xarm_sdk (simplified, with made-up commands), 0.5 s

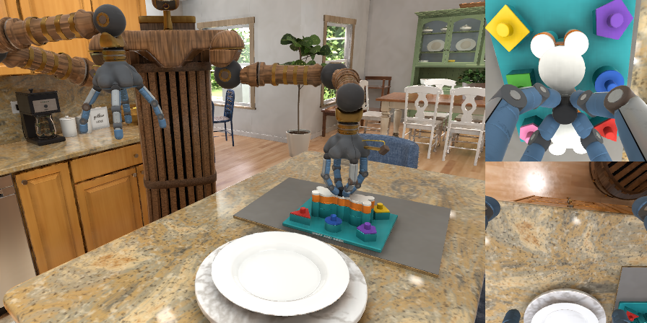R 570 -146 352, 0 0 -100, 0 100 0, 195, tips 0 -110 179, 109 0 179, 0 109 179, -109 0 179. L 698 496 132, 0 0 -100, 100 -9 0, 26, tips 0 21 179, 23 0 178, 0 -25 179, -23 1 179. Base. Camera 1589 3 543, -93 18 -31, 20 98 -3
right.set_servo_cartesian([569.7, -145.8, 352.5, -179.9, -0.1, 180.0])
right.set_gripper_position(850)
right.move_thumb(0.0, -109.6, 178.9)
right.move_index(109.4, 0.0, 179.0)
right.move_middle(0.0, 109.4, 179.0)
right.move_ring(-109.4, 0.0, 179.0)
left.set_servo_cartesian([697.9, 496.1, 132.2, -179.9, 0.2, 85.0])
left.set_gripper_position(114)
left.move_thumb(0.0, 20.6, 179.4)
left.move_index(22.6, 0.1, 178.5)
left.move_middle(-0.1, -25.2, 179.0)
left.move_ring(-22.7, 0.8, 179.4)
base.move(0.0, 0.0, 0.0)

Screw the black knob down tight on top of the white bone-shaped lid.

right.set_servo_cartesian([569.6, -145.8, 352.0, -179.9, -0.2, 180.0])
left.set_servo_cartesian([697.3, 494.6, 133.0, -179.8, 0.2, 77.0])
left.set_gripper_position(193)
left.move_thumb(0.0, 32.7, 178.8)
left.move_index(35.0, 0.3, 178.4)
left.move_middle(-0.1, -35.3, 178.2)
left.move_ring(-32.5, 0.0, 178.5)
base.move(-0.2, 0.1, 0.0)
